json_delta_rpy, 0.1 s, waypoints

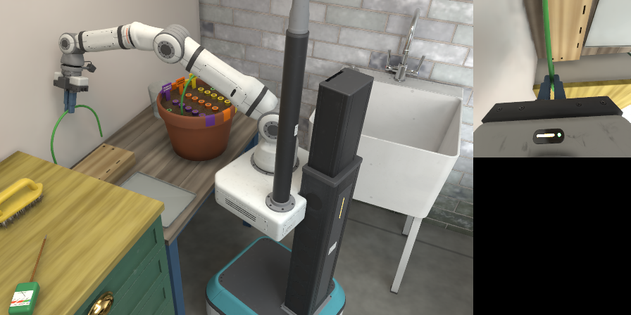R 688 370 294, -11 36 -93, -95 -30 -1, 7. Base. Camera -576 920 1046, 52 -60 -61, -75 -67 1

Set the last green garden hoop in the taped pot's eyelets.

{"arm": {"position": {"x": -0.5, "y": -0.4, "z": 13.1}, "grip": 0.00}, "base": {"forward": 0.0, "left": 0.0, "turn_left": 0.1}}
